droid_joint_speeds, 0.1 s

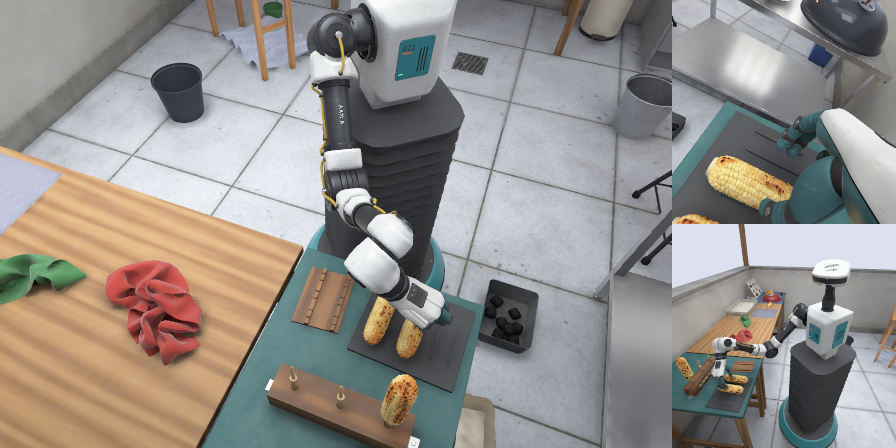R joints 42 7 87 42 -104 -28, 567 -167 102, -17 15 -97, 67 74 -1, 54, tips 15 12 124, 24 81 126, 6 81 125, -10 40 66, -22 39 60. Torso joints 315. Base. Camera 949 -483 989, -58 20 -79, 32 95 0

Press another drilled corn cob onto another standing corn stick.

[0.00, 0.00, 0.00, 0.00, 0.00, 0.00, 0.43, 0.000, 0.000, 0.000, 0.000, 0.000, 0.000, 0.000, 0.000, 0.000, 0.000, 0.000, 0.000, 0.000, 0.000, 0.000, 0.000, 0.000, 0.000, 0.00]
